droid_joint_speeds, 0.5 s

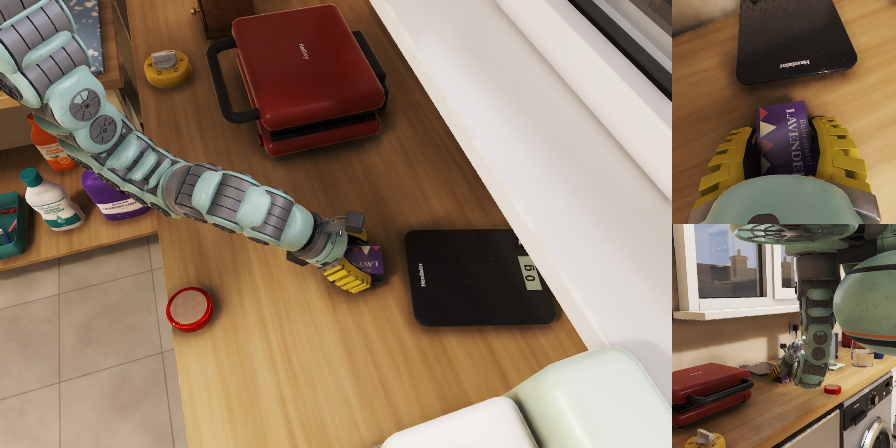R joints 48 1 -6 30 13 -29 148, 592 -233 25, 69 -20 -70, -27 -96 1, 53. Torso joints 687. Camera 429 -544 667, 20 51 -84, 95 -31 3

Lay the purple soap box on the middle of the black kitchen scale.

[-0.06, 0.08, 0.00, 0.06, -0.06, -0.15, 0.18, 0.47, 0.000]
